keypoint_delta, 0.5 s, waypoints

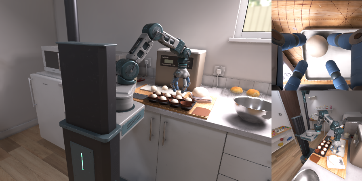R 328 366 1175, 0 100 0, -23 0 97, 58, tips 0 -38 157, 39 0 157, 0 39 157, -39 0 157. Base. Camera 1281, 1 31 95, 100 -2 0

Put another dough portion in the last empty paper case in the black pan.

R500517500495499517504499482t500510500i491500500m500491500r509500500
